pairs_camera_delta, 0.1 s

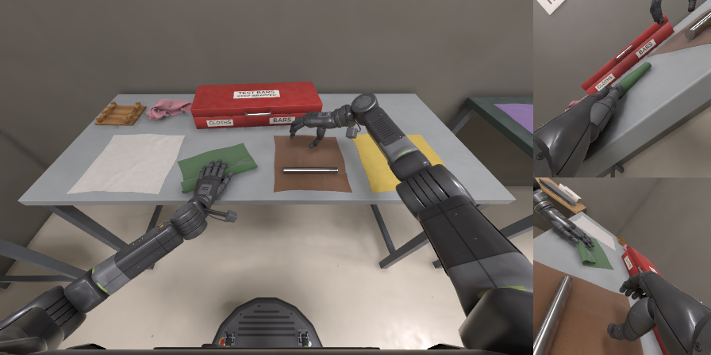R 130 -136 722, -33 51 79, -88 -46 -6, 62, tips 15 8 124, 21 85 126, 4 85 125, -13 86 121, -27 88 109. L -164 47 712, 5 20 98, -7 98 -19, 29, tips 56 -104 74, 27 -143 98, 5 -153 102, -18 -145 97, -40 -123 85. Base. Head 0 49. Camera 1396, 0 -64 -77

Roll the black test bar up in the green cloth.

R: position x=+0 y=+0 z=+0 grip=+1 thumb thumb_x=+0 thumb_y=+0 thumb_z=+0 index index_x=+0 index_y=+0 index_z=+0 middle middle_x=+0 middle_y=+0 middle_z=+0 ring ring_x=+0 ring_y=+0 ring_z=+0 little little_x=+0 little_y=+0 little_z=+0 | L: position x=+0 y=+2 z=+1 rotation rx=-0.5 ry=-0.2 rz=+0.2 grip=-1 thumb thumb_x=+0 thumb_y=+0 thumb_z=+0 index index_x=+0 index_y=+1 index_z=+2 middle middle_x=+0 middle_y=+0 middle_z=+0 ring ring_x=+0 ring_y=+0 ring_z=+0 little little_x=+0 little_y=+0 little_z=+0 | base forward=+0 left=+0 turn_left=+0.0
